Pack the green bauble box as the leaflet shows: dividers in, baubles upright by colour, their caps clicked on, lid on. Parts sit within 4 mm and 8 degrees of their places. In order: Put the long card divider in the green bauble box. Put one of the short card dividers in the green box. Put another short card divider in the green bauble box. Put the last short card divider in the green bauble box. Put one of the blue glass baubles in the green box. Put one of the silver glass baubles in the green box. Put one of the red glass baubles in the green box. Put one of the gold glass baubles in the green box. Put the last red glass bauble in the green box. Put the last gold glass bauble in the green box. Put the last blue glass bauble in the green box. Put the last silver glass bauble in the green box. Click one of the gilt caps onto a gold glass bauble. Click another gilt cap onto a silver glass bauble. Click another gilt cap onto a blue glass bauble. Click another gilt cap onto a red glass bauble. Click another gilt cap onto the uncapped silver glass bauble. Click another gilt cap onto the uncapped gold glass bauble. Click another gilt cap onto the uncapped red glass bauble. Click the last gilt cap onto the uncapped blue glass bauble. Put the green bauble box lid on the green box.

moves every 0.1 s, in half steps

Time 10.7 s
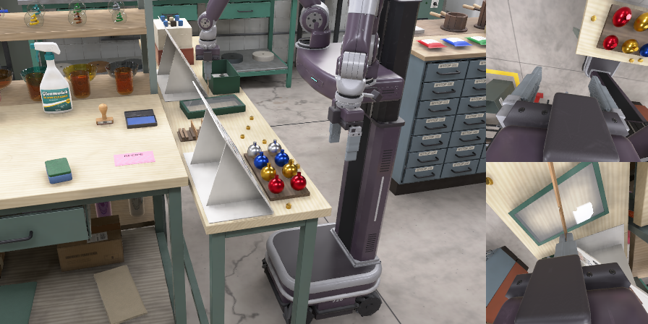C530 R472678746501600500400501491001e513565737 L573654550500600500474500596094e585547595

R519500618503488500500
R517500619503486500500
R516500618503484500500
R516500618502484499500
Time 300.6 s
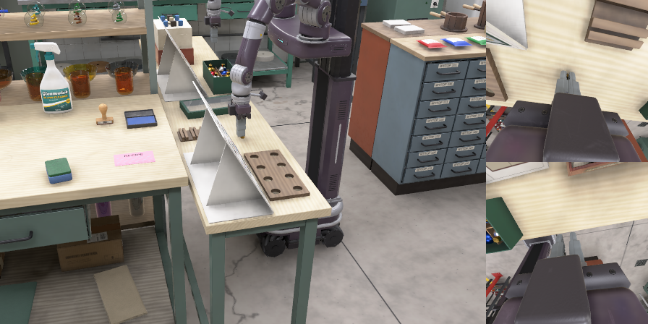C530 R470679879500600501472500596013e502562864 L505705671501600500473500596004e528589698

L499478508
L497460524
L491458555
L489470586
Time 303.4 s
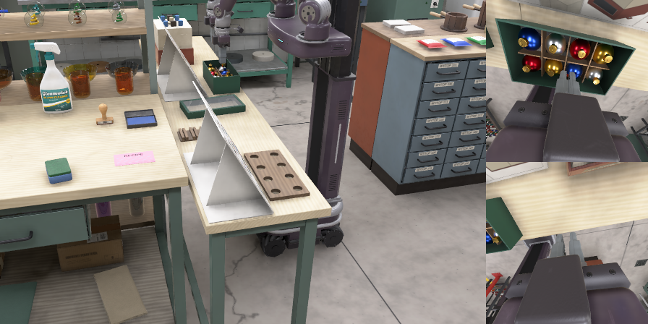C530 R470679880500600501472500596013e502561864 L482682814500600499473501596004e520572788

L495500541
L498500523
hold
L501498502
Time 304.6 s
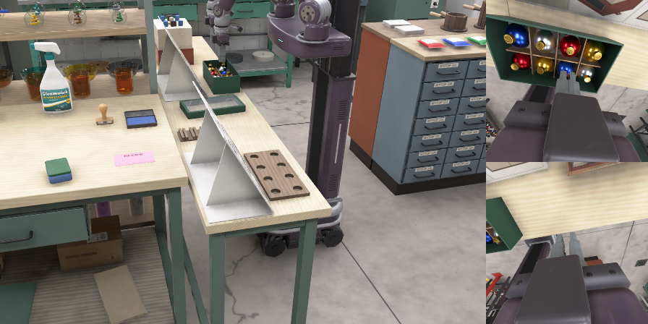C530 R470679880501600501472500596013e502561864 L482682818500600500473500596004e520574791

hold
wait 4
L507504499
L512512498
L512518498
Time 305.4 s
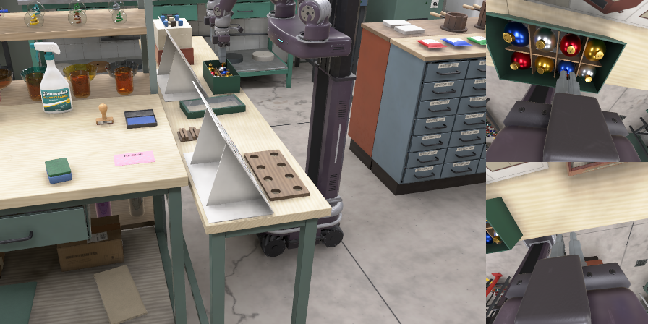C530 R470679880501600501472500596013e502561864 L483684818500600500473500596004e520575791

L508520501
L506522500
L504522499
L502512499
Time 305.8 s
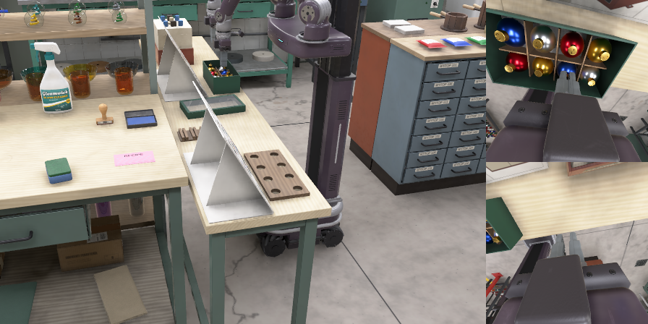C530 R470679880501600501472500596013e502561864 L484689818500600500473500596004e519578793

hold
hold
hold
L506500500
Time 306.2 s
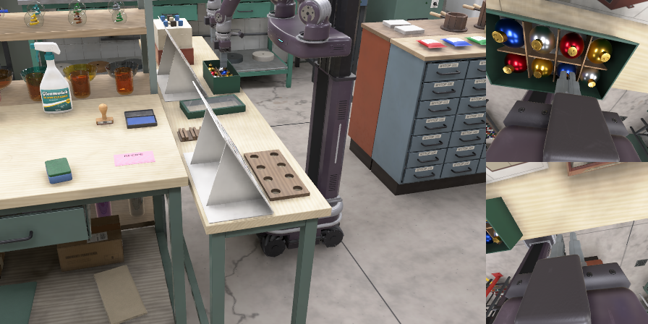C530 R470679880501600501472500596013e502561864 L484689819500600500473500596004e519579793

L507504502
L506508500
L504512499
L503514497
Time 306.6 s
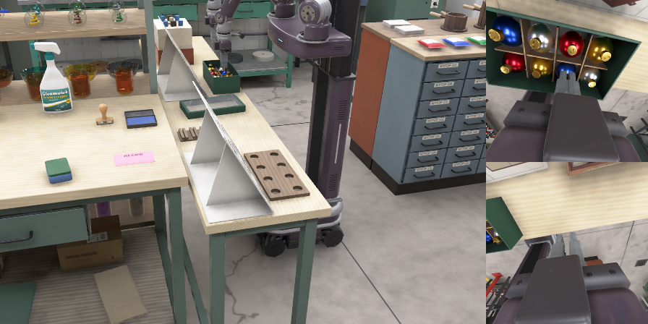C530 R470679880500600501472500596013e502561864 L484690819500600500473500596004e519579793

L503518497
hold
hold
L505508496
L505502496500500500510
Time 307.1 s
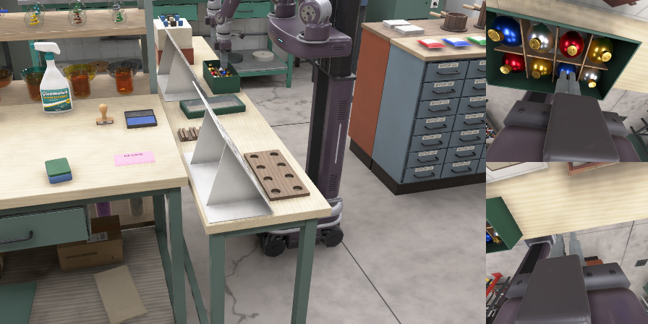C530 R470679880500600501472500596013e502562864 L484690819500600500473500596004e519580793

L503500497500500500509
hold
hold
hold
hold
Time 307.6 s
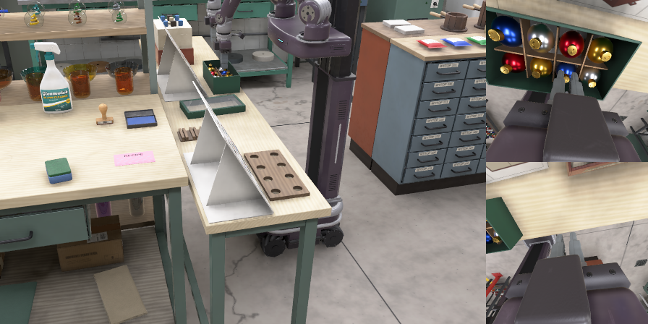C530 R470679880500600501472500596013e502561864 L484690819500600500473500596013e519579793

L503484497
L503468495500502500527
L499452480500508500500
L496448461499518498500
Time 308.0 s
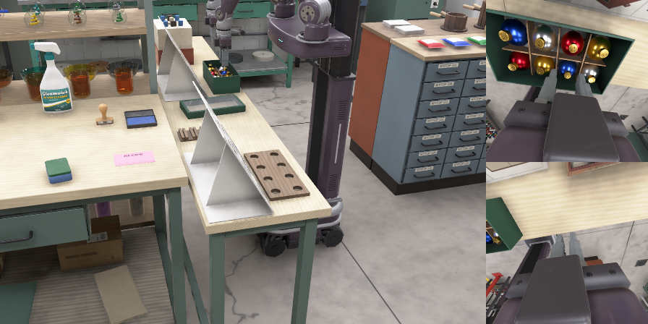C530 R470679880501600500472500596013e502561864 L484684817500600500475500597040e520574791

L493460446500526500500
L493480436500530500500
L492492431499532498500
L492496431499534498500
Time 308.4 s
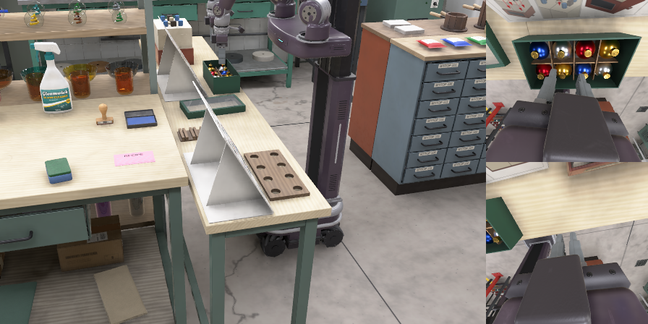C530 R470679880501600501472500596013e502561864 L482679804501600500497500600040e520569783

L492496431500534500500
R503494497500500500527 L492496431498534501500
R505476490500498500500 L490496432498534501500
R508462478500496500500 L490496432500536500500
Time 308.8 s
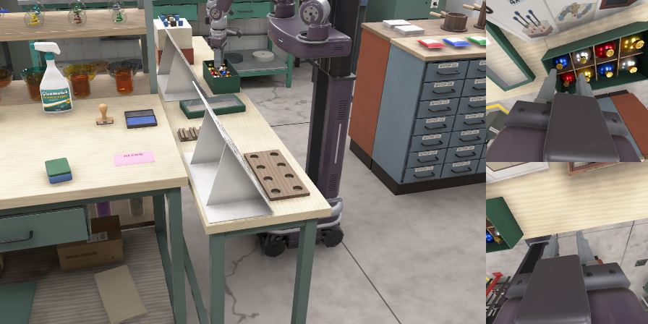C530 R470677879501600500471500596040e503560863 L479679790500600500522500597040e518566774

R516470447500488500500 L489496431500536500500
R524488414500482500500 L489496431498534501500
R528502397500480500500 L487498432498534501500
R529510395500478500500 L487500435500536500500
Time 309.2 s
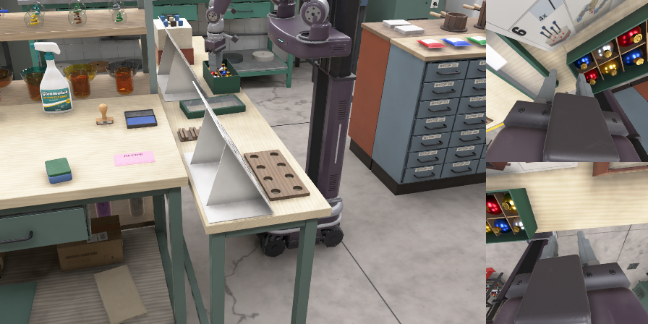C530 R474674863500600501460499592040e507555854 L476678775500600500547500588040e516566766

R530512393497476500500 L487502435500538500500
R530512393497476500500 L487504435498536501500
R532512392497478500500 L486506434498536501500
R530512390497478500500 L484508435498538501500
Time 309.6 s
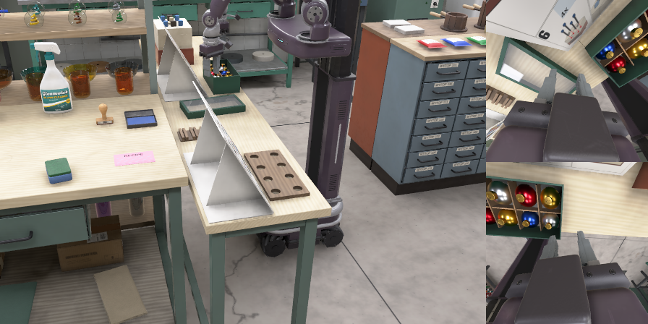C530 R479677841500600502445499584040e508555841 L472679761500600500570499572040e514567757

R529512392497478500500 L484512435498538501500
R530512393497476500500 L484514438500538500500
R530512393496476498500 L484516440500538500500
R530512390496478498500 L482518439498538501500
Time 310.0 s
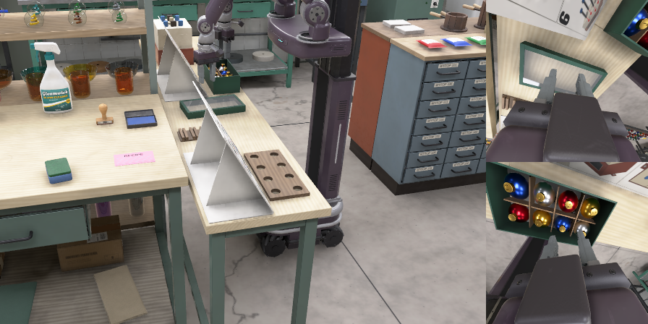C530 R485679818500600502432499573040e509557827 L468683748501600501587499549040e511571749

R530512390497478500500 L482518439498538501500
R530512393497476500500 L484518440498538501500
R532512392496476498500 L482520442498538501500
R530512393496478498500 L482520445498538501500
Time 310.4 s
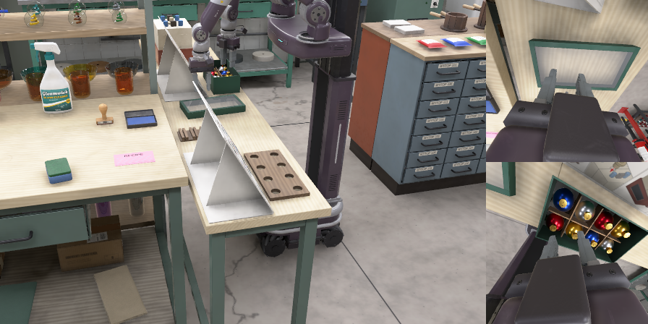C530 R490682795500600502420499560040e512561812 L464687735501600500598499522040e508577741

R527518393497478500500 L480520446500538500500
R528528397499478498500 L480520446500538500500
R526542404499480498500 L479520444498538501500
R524552417496482498500 L479518447500538503500
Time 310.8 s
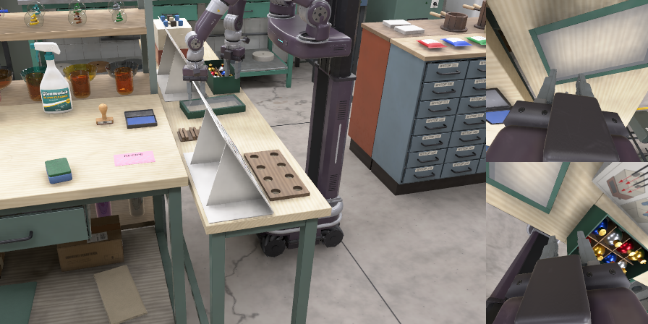C530 R495689773500600502412499547040e515569797 L459692722501600500600499493040e505585734

R519554436496486498500 L480518452498536501500
R513548457497490500500 L480518454498534501500
R508532475 L483516462498530501500
R505518488497498500500 L488512471498524501500
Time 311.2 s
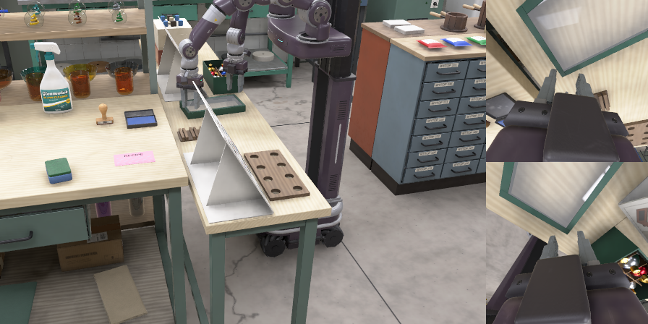C530 R498698763501600502408500540040e516579789 L455696712501600500595499468040e504593728

L493506482498516501500
L498502491500508500500
L497498497
hold
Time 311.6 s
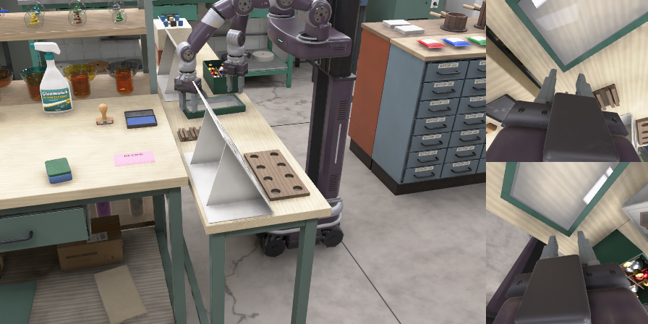C530 R498699762501600501408500540040e516580789 L453697709501600500592499460040e503596727

hold
L503498503
hold
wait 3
R500500503 L501498504
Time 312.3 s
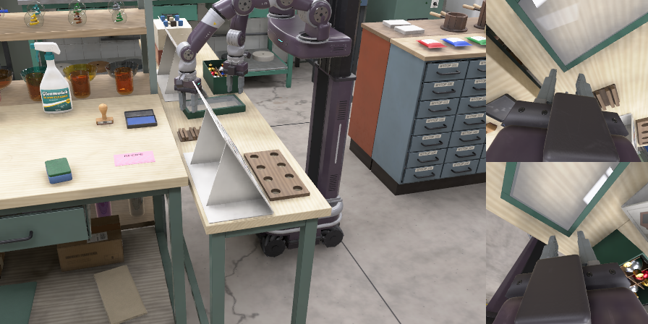C530 R498699762501600501408500540040e516580789 L453697709501600500592499461040e503596727

R500500506 L500498506
hold
L503496503
hold
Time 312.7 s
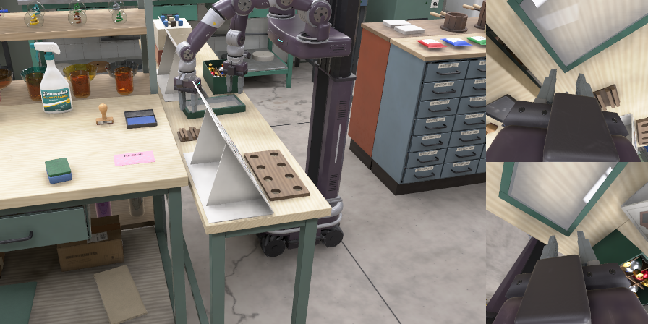C530 R498700763501600501408500540040e515580789 L453697709501600500592499461040e503596727

hold
R500512503500498500500 L498516507
R497528505 L495534512498502501500
R498538507500498500500 L496542508
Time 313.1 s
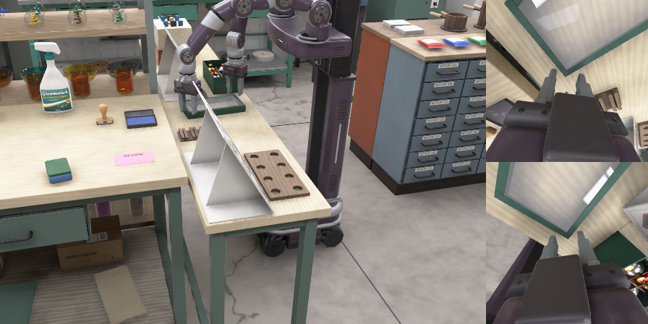C530 R498703763501600501408500539040e515583788 L452701711501600500592499460040e502599728

R500538503 L501540504
R500526497 L505524509
R497508490498500501500 L509506514
R495498488 L509496514
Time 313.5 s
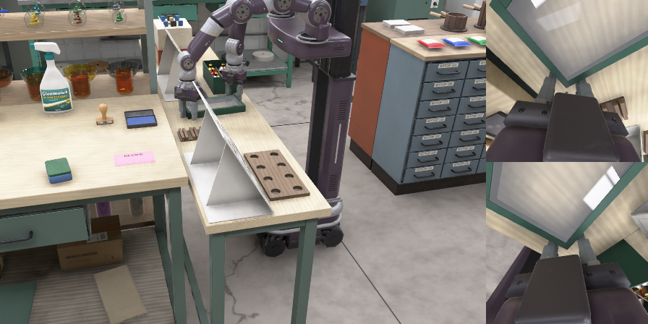C530 R497709762501600501408500538041e514588787 L453706712500600499592500460041e502603728

R492496488 L511498517
R490496488
hold
hold
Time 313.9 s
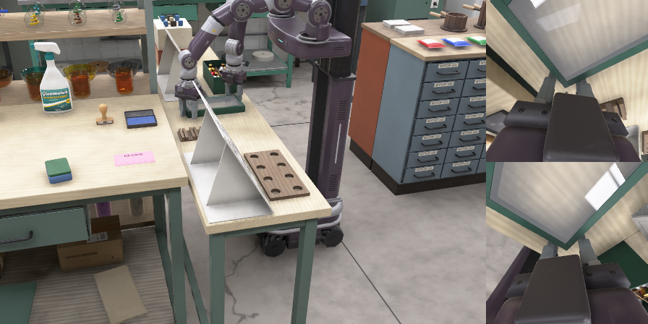C530 R497709762502600502407501537041e513588786 L452706713499600499592501461041e502602729

hold
R491474492 L513482510
R491452492 L515458511502502496500
R492426494497502503500 L515434511
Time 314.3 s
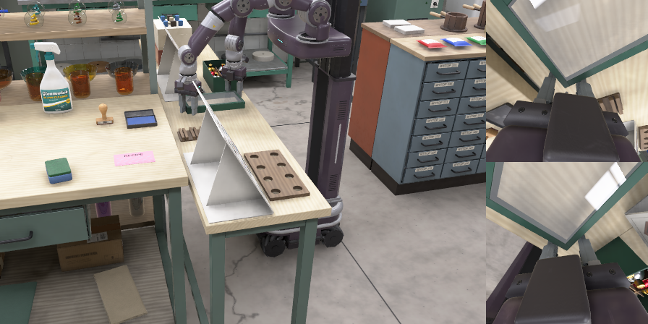C530 R497703762501600502407501537042e514584787 L453700713499600499592501461042e503598729

R492412499497498503500 L519420510502498496500
R488410510497490503500 L529416512502490496500
R484420524498482501500 L541426515502482496500
R479436537498472501500 L554442520502472496500
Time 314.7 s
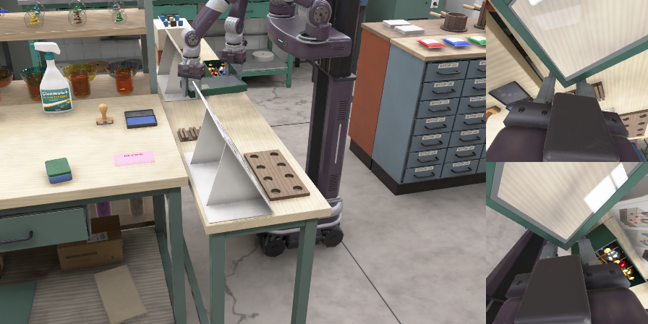C530 R496686767501600501403501526042e516570794 L457683713498600498596501472042e507582730

R473452546498468501500 L562460524503466495500
R470466549498466501500 L567476530503466495500
R468476548498464501500 L568484537502466496500
R466482547497464503500 L567488542502464496500
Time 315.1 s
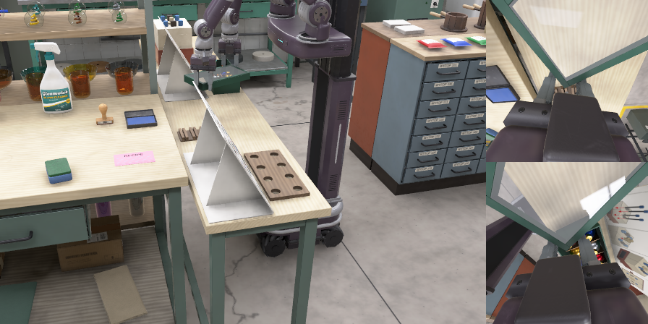C530 R492681779502600502400502498042e515563803 L469678717498600498600502501042e514571732

R463486547497464503500 L567492548503464495500
R461488546498464504500 L568496555503464495500
R459490545498464504500 L566498562503464495500
R458490543497466505500 L561498566503466495500
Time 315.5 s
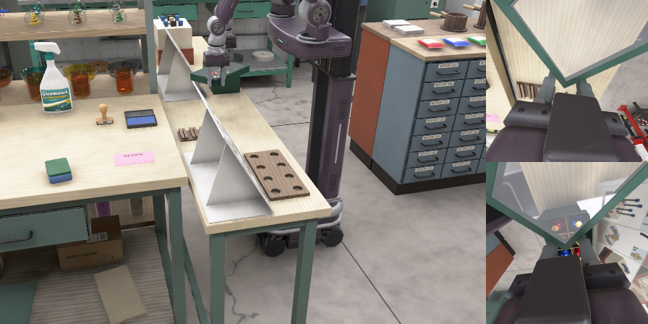C530 R485680792502600502405503468042e511561811 L481677726498600498595502530042e519564737

R457492542497466505500 L559500573505468496500
R458494543498468504500 L553500578503468497500
R457494542498470504500 L550500584503468497500
R458496541498472504500 L543500584503472497500
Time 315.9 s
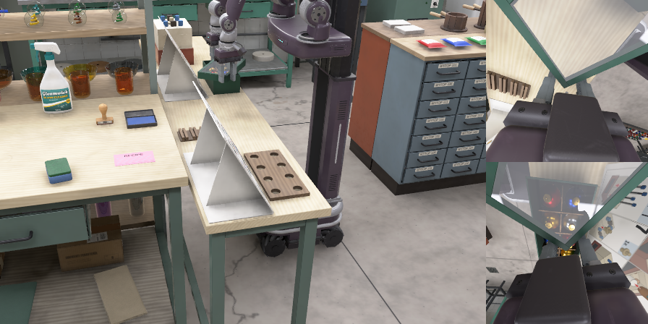C530 R478679804502600502417502444043e506560818 L491677740499600498583502555043e523559744

R460496539498474504500 L538500588503474497500
R464498538497476503500 L531502589503476497500
R467500538497478503500 L527502590503478497500
R471500540500480503500 L521502590503480500500
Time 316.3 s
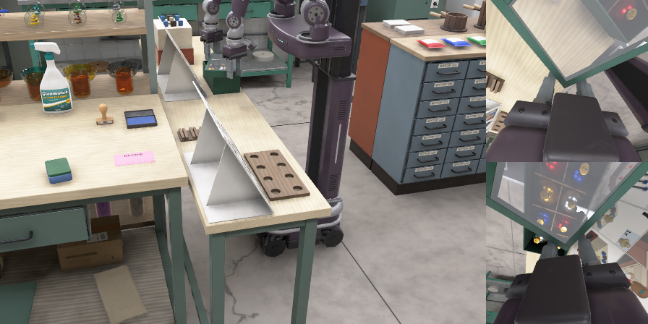C530 R470680815501600501431501427042e502561825 L498678756501600498569501572042e525558754

R474502540500480503500 L517502591504482502500
R475502542498480501500 L514502591504482502500
R477502541500482500500 L508502590504482502500
R480504541500484500500 L507504589504484502500
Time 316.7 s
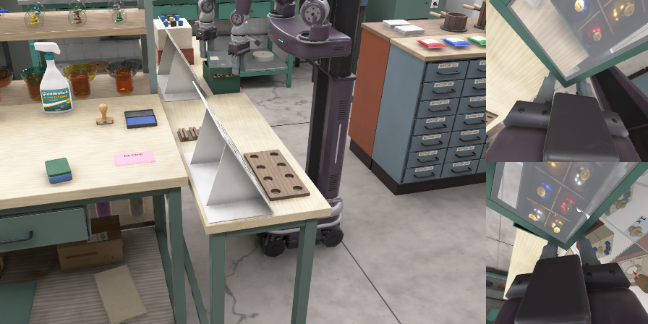C530 R464681826501600501445501416042e498562831 L502680773501600498556501583042e527558765

R484508537500486500500 L503504584504486502500
R489510530500488500500 L500506571503488503500
R495512522500492500500 L498508557503492503500
R502510512500496500500 L495508541504498502500
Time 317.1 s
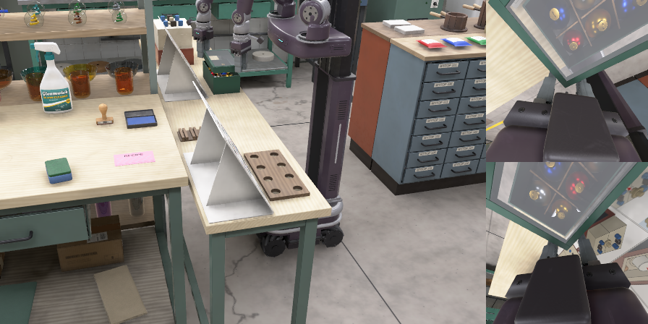C530 R460683833500600501454500411041e495565836 L504682785502600498547501588042e527561774

R505508503 L495504528504500502500
R509504498500502497500
R510500494
hold
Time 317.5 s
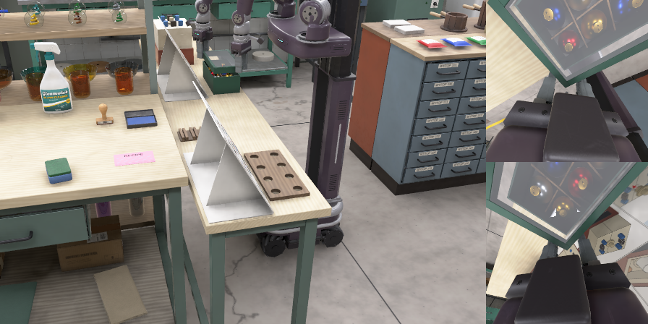C530 R459684834500600501455501411041e494566837 L505683787502600499546500589042e527562776

hold
hold
hold
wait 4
R512508492 L488498508
